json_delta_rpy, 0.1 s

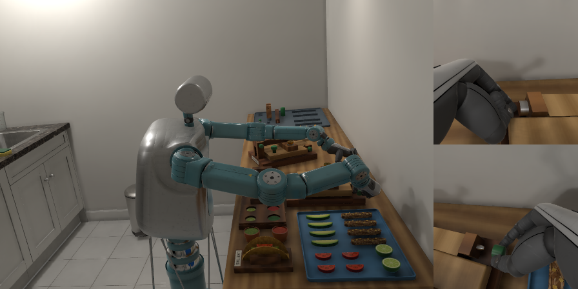R 710 -184 61, -17 75 -63, 89 -16 -43, 5, tips 16 34 124, 16 63 125, 7 45 63. L 748 26 54, 0 -68 -74, -99 -8 7, 0, tips 21 -45 80, 17 -48 125, 6 -44 75. Base. Camera 228 -1480 734, -2 95 -31, 99 -2 -11

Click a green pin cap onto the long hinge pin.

{"right": {"grip": 0.00}, "left": {"position": {"x": -0.2, "y": -0.8, "z": 0.3}}}
